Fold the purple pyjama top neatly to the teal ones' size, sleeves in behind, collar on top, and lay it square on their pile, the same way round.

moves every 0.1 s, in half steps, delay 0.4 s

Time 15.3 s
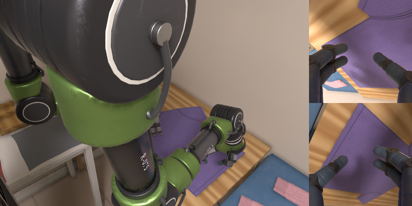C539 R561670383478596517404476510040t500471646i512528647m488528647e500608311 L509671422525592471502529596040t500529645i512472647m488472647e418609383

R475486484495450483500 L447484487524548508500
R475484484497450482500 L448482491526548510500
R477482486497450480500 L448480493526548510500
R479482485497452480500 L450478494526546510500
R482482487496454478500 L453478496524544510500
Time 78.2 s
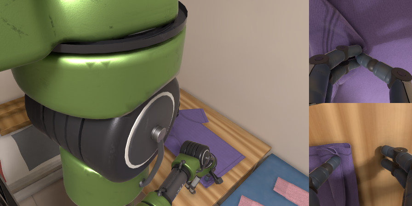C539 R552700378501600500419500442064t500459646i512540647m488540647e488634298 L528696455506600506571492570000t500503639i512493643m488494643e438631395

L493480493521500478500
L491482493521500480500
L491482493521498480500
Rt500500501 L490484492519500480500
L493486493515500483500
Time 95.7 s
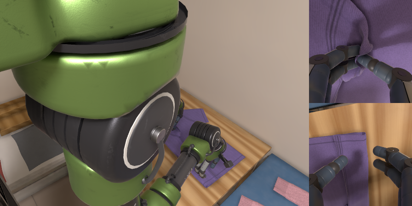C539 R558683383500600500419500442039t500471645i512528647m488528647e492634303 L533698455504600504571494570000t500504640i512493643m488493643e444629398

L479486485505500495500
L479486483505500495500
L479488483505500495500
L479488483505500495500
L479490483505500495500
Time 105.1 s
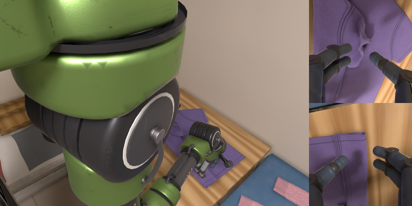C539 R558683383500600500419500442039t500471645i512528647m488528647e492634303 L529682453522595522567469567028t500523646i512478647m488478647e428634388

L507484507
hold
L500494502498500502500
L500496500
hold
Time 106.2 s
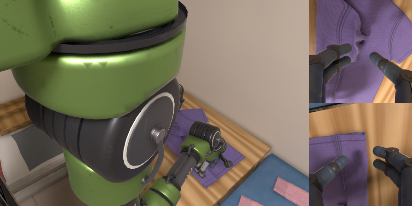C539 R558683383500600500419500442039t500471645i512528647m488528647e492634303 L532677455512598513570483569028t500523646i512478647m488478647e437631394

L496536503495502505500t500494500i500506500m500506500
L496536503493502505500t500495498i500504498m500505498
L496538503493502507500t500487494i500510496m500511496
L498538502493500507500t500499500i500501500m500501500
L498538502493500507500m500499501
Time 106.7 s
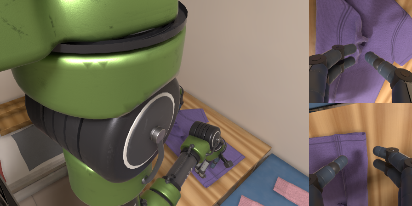C539 R558683383500600500419500442039t500471645i512528647m488528647e492634303 L532680455511599511570485570012t500514646i512486647m488486647e438631395

L498538500493500505500
L498538500493502505500t500503501
L500538500495502505500
L500536500495502505500
L500536500495500507500
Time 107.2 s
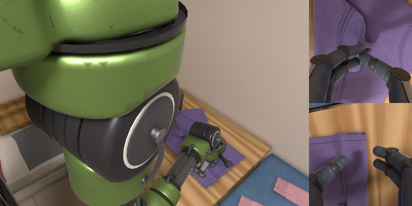C539 R558683383500600500419500442039t500471645i512528647m488528647e492634303 L532687456506600506571491570000t500508644i512492646m488492646e441630396

L498534498495500505500
L498526498495500505500
L498518498t500502500i500497500m500498500
L500510500
L502504502t500504500i500496500m500496500
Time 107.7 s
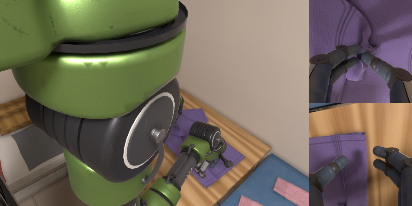C539 R558683383500600500419500442039t500471645i512528647m488528647e492634303 L532694456502600502572497569003t500511645i512491647m488491646e444629399

L505500503
Lt500504500i500496500m500496500
L505500503t500504500m500496500
Lt500504500i500496500m500496500
L505498503t500504500i500496500m500496500
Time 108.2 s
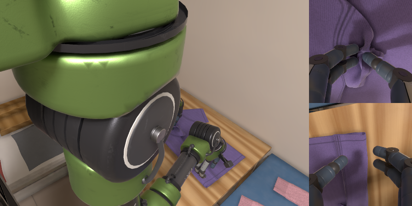C539 R558683383500600500419500442039t500471645i512528647m488528647e492634303 L532698456500600500572500569007t500512645i512488647m488489646e446628400

L503498504t500504500i500496500m500496500
L505498503t500504500i500496500m500496500
L503498504t500504500i500496500m500496500
L503498504t500504500i500496500m500496500
L503498504
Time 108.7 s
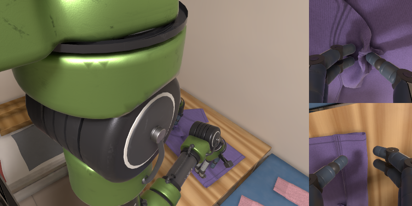C539 R558683383500600500419500442039t500471645i512528647m488528647e492634303 L533698457500600500572500569018t500518645i512483647m488483646e447628401

L502494502
L502488500
L500476500
L500466500
L500458500
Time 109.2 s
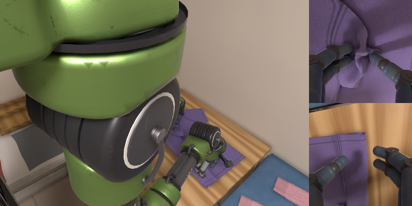C539 R558683383500600500419500442039t500471645i512528647m488528647e492634303 L534698458500600500572500569029t500524645i512478647m488478646e448627401

L502454502
L505452505
L510452508
L512452512
L515454514
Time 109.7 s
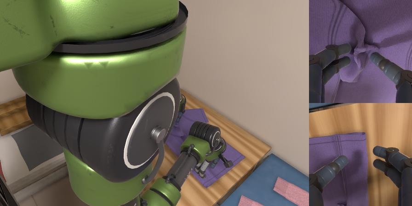C539 R558683383500600500419500442039t500471645i512528647m488528647e492634303 L534694458500600500572500569030t500524645i512477647m488477646e448627401

L517456515
L519456517
L520460519
L520460519
L515470516
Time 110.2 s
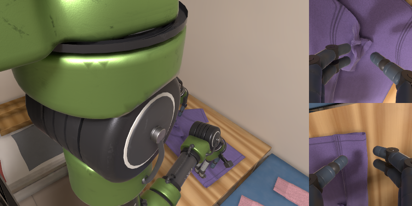C539 R558683383500600500419500442039t500471645i512528647m488528647e492634303 L536686460500600500572500569030t500524645i512477647m488477646e449626402

L512476512
hold
hold
hold
hold
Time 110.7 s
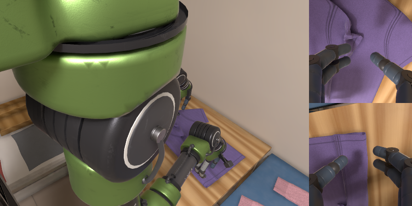C539 R558683383500600500419500442039t500471645i512528647m488528647e492634303 L540678463500600500572500569030t500524645i512477647m488477646e453624405

hold
L500496498
hold
Re503512504 Le502510502
Re503518504 Le502516502
R498496498e503526506 Le503524504
Re505530505 Le505528503
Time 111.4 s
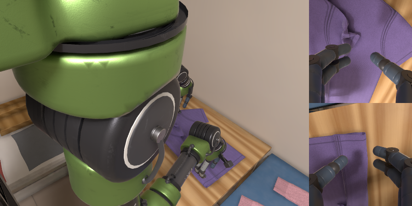C539 R558683383500600500419500442039t500471645i512528647m488528647e492634303 L541677464500600500572500569030t500524645i512477647m488477646e454623406

Re505534507 Le505532503
Re505538507 Le505536503
Re508542509 Le507540505
Re508548511 Le507544505
Re510552512 L498496500e509546507
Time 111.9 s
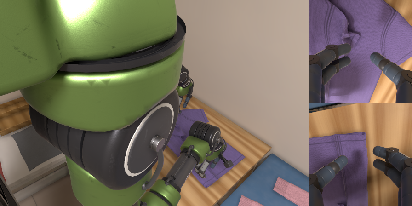C539 R558683383500600500419500442040t500471645i512528647m488528647e492637304 L541677464500600500572500569030t500524645i512477647m488477646e455626406

Re511554514 Le511550506
Re511556516 Le512550508
Re513556516 Le514550508
Re513556518 Le514550508
Re514556520 Le514550510
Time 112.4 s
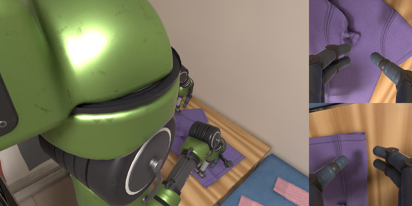C539 R558683383500600500419500441040t500471645i512528647m488528647e493645305 L541677464500600500572500569030t500524645i512477647m488477646e455634407

Re516556522 Le516550509
Re516556522 Le516548511
Re518556523 Le518548511
Re519556525 Le518548511
Re519556527 Le518548511
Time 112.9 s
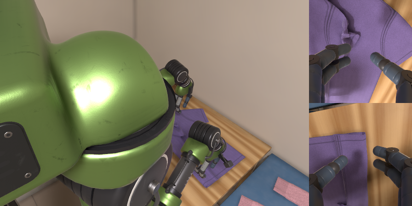C539 R558683383500600500419500442040t500471645i512528647m488528647e495656307 L541676464500600500572500569030t500524645i512477647m488477646e457644408

Re521556527 Le520546513
Re521554529 Le520546513
Re521554529 L498500498e520544513
Re524552530 Le520542513
Re521548529 Le520540513
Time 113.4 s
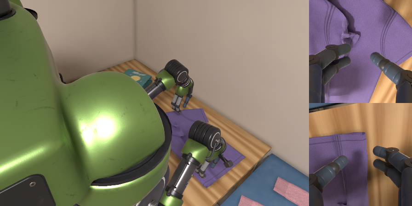C539 R558683383500600500419500442040t500471645i512528647m488528647e498667311 L541676465500600500572500569030t500524645i512477647m488477646e460653410

R500500500e521542527 Le518534511
Re518534523 Le516528511
Re516528520 Le514522510
Re513522516 L498500498e512518508
R498500498 Le509514507
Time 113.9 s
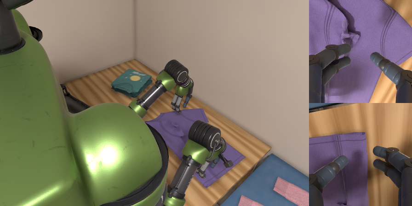C539 R558683383500600500419500442040t500471645i512528647m488528647e501677316 L541677464500600500572500569030t500524645i512477647m488477646e463662412

hold
L500500498
hold
hold
R502500502t500505500i500495500m500495500 L502500502t500495500i500505500m500505500
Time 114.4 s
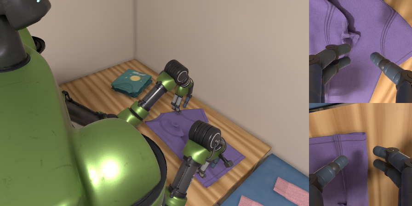C539 R558683383500600500419500441040t500471645i512528647m488528647e504682319 L541677464500600500572500569030t500524645i512477647m488477646e466667413

R509498505 L505500505
R518496513t500505500i500495500m500495500 L514500510t500499500i500501500m500501500
R530492521t500505500i500495500m500495500 L521500517t500492497i500506498m500506498
R542490531t500505500i500495500m500495500 L532500523t500499500i500501500m500501500
R554488539500502500500t500503499i500497499m500497499 L540500530t500492497i500507498m500506498
R560488544t500513496i500490497m500490497 L544500533t500488495i500510497m500510497
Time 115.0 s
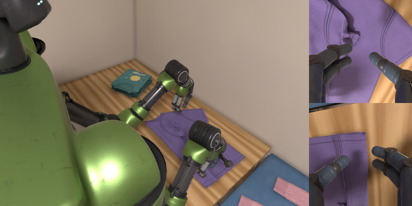C539 R558683383500600500419500441033t500474645i512525647m488525647e504683320 L541677465500600500572500569024t500521645i512480647m488480647e466667414

R563490546t500505499i500496499m500496499 L547502535t500502501i500499501m500499501
R565490546t500512496i500490497m500490497 L547504535
R565492546t500495503i500503502m500503502 L547504535
R565496546502502500500 L547508535
R563500546t500492503i500506502m500506502 L546510533
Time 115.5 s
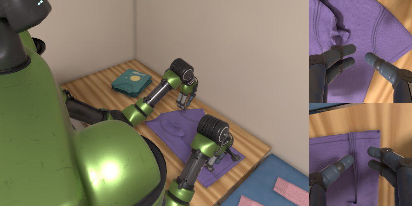C539 R566682389500600500419500442019t500482644i512518646m488518646e510680326 L547677469500600500572500569010t500513643i512487645m488486645e470663416

R563504546 L544514533
R560508544 L544518531
R560514544 L542522531
R558518543 L540526530
R558524543502502498500 L537528528
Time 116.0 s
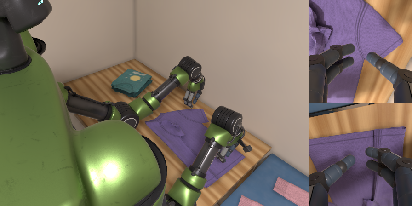C539 R579681398500600500418499443017t500482646i512517647m488517647e519674334 L556678476500600499572501569019t500519645i512483647m488483647e476655421

R558528543 L535532528
R558532543 L535534526
R556532541 L533536527
R551532536500502500500 L530534523
R542526531 L526530520
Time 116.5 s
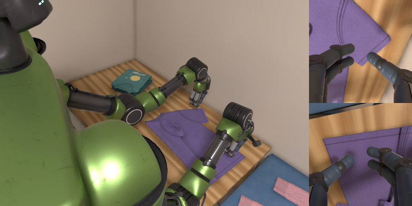C539 R590684407499600500418499443020t500481646i512518647m488518647e525669340 L565683482500600499572501569019t500519645i512483647m488483647e481648424

R530520523 L518522513
R521514515 L512514508
L505508503
R505502503
hold
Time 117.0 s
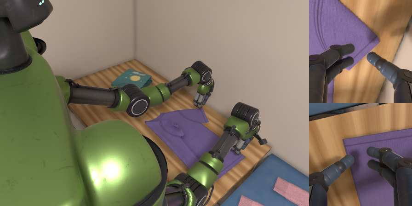C539 R601690415499600499417499444020t500481646i512518647m488518647e531663345 L571690487500600499572501569019t500519645i512483647m488483647e486639428

hold
hold
hold
hold
L495496497
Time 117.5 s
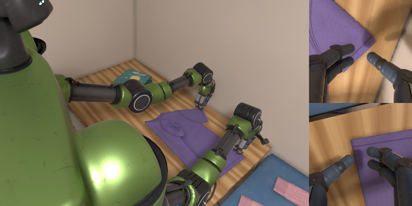C539 R604692417500600500417500444020t500481646i512518647m488518647e533661346 L573692489500600500572500569019t500519645i512483647m488483647e487635429

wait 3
L496498499
hold
hold
R498502498 L498500498
R498504498 L498502498
R500510498 L498508500
R500514500 L498514500
R500520500 L498518502
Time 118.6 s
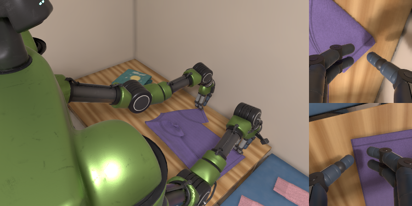C539 R604692417500600500417500444020t500481646i512518647m488518647e533661346 L573692489500600500572500569019t500519645i512483647m488483647e487636429

R500522500 L498520502
R500522500 L498520502
R500522500 L500520502
R500522500 L500520502
R500522498 L500518502
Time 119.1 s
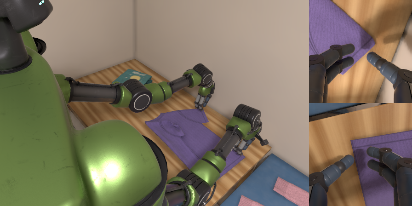C539 R604694417500600500417500444020t500481646i512518647m488518647e532661346 L573694489500600500572500569019t500519645i512483647m488483647e488635429

R500516498 L498516500
R500512498 L498510500
hold
hold
hold
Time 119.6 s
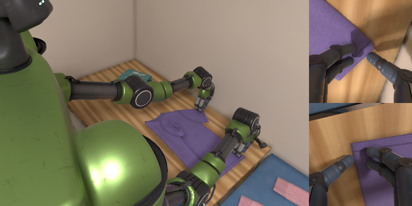C539 R604698417500600500417499444020t500481646i512518647m488518647e532662345 L574698490500600500572500569019t500519645i512483647m488483647e489631430

L493498495
hold
Li500499500
hold
Lm500499500
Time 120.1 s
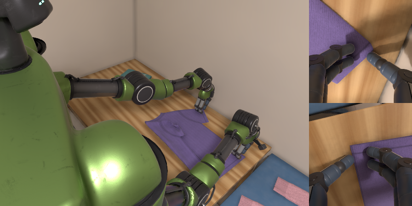C539 R604700417500600500417500444020t500481646i512518646m488518646e532662345 L574700491500600500572500569019t500519645i512482647m488482647e490627431

Li500499500
hold
hold
hold
L493496495
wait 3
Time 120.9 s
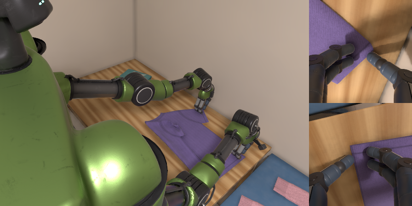C539 R604700417500600500417500444020t500481646i512518646m488518646e532662345 L574700490500600500572500569020t500519645i512482646m488482646e490628431

L495498497
hold
L495498497
R500502500 L495500497
Ri500500501 L495502497
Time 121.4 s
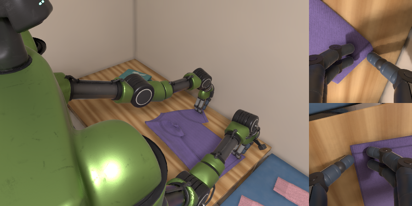C539 R604700417500600500417500444020t500481646i512518646m488518646e532662345 L574700490500600500572500569020t500519645i512482646m488482646e489630430

Rm500500501 L495504497
R498504498 L495504497
L495504497
hold
R497504496 L493504495
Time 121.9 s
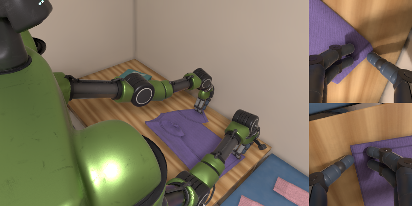C539 R605700417500600500417500444020t500481646i512518647m488518646e532662345 L574700490500600500572500569020t500519645i512482646m488482646e490629431

R495504497t500503499i500497499m500497499 L491504493t500496499i500503500m500503500
R495504495t500507498i500494498m500494498 Lt500486495i500511497m500511497
R495504495t500504499i500496499m500496499 L491502493t500476488i500518493m500518493
R495504495t500512495i500490497m500490497 L491502493t500472483i500523489m500523489
R495502495t500500501i500500501m500500501 L493500493t500479488i500519491m500519491
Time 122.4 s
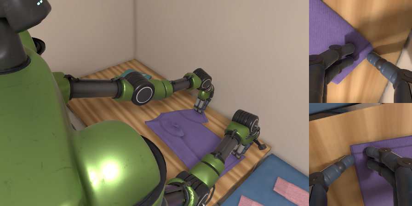C539 R604700417500600500417500444020t500481646i512518647m488518647e532662345 L574700490500600500572500569020t500519645i512482646m488482646e490628431

R493502495t500511495i500492497m500492497 L493500493t500487493i500515493m500513494
Rt500519490i500484493m500484493 L493502493t500487494i500516493
R493502495t500526484i500479490m500479490 L491502493t500486492i500517492m500513494
R495502495t500521487 L491502493
R493502495t500520488 L491504493t500485491i500517491m500514493
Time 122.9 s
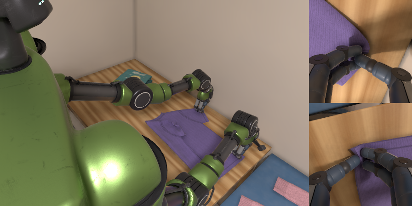C539 R604701416500600500417500444004t500490643i512510645m488510645e531663345 L573701489500600500572500569000t500500637i512494643m488497641e488633430

Ri500483491m500483491
R495502497 L493504495t500484491i500517491
R498504498
Lm500514493
L495506497i500518491
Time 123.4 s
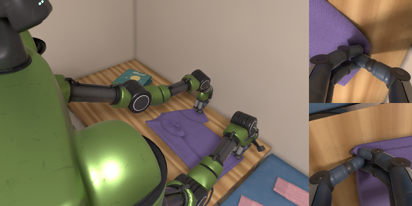C539 R603701416500600500417500444000t500497640i512505643m488505643e531663344 L572701489500600500572500569000t500500638i512495643m488498642e487636429

hold
L495506497t500484490
Lm500515492
hold
hold
L493504497
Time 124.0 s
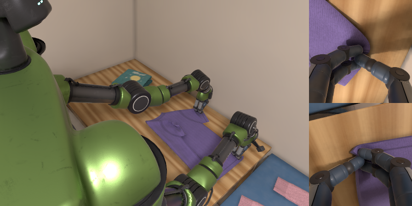C539 R603701416500600500417500444000t500497640i512505643m488505643e530664344 L572701489500600500572500569000t500500639i512495644m488498643e487636429

R497502496 L493502495t500483490i500519491
R495500497 L491500493500500500500
R495498495502500498500 L488496492502500500500i500519490
R493496495 L486490488t500482489
R493492493 L483482487504500497500m500515491
R493488493502500498500 L479474485i500520489
R490486492503500495500 L477468484503500495500m500516491
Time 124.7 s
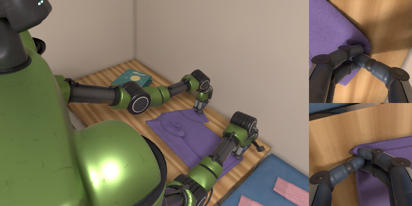C539 R603701416500600500417500444000t500497640i512505643m488505643e530664344 L571701488500600500572500569000t500500639i512495644m488499643e486637428

R490484492 L475466482503500495500
R488484490503500495500 L474466480505500495500
R488484490 L474466480
R488486490503500495500 L472468478505498495500
R488486488 L472468478
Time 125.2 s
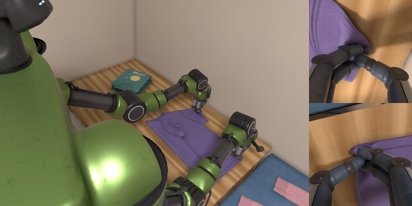C539 R601700415502600501417502444000t500497640i512505643m488505643e529665342 L568697486502600502572497569000t500499639i512495644m488499643e482645425

R486486488503500495500 L470470479505498495500
R486486488 L470470477
R486488488503500495500 L468474477503500495500
R486490488 L467474475503500495500
R484490489501500496500 L467476475505500495500
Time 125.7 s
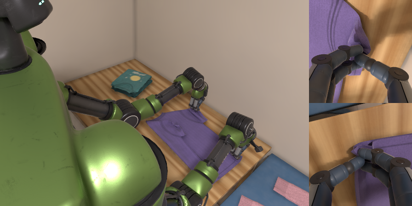C539 R599697413504600503417505444000t500497640i512505643m488505643e527668340 L564691483505600505571493570000t500499639i512495644m488499643e477654421

R484490489501500496500 L465478476
R482492489503500495500 L465480474506500497500
R482494487 L465482474506500497500
R482494487503500495500 L465484474505500495500
R483494487 L463486474
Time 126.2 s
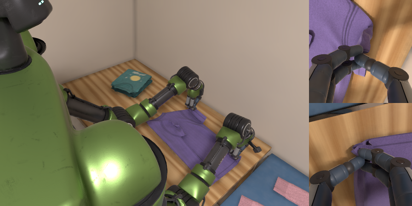C539 R597695411507600505417509444000t500497640i512505643m488505643e524670338 L558687478509599508571488570000t500499639i512495644m488499643e472661418

R483496487501500496500i500483491 L463490474503498495500
R484496489503500495500m500482491 L463492472503498495500
R482498489 L463496472503498495500
R482498487503500495500 L463498472506500497500
R483498487t500519488 L465500474506500497500
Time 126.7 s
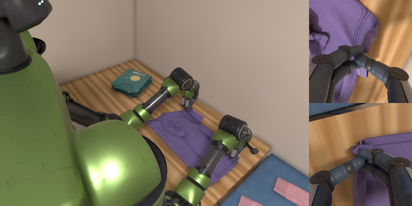C539 R594694409510599507418512445000t500497640i512505643m488505643e521673335 L552684474511599511570484569000t500499639i512495644m488499643e467667414

R486498490i500483491 L472500478504500497500
L483500487
hold
hold
hold
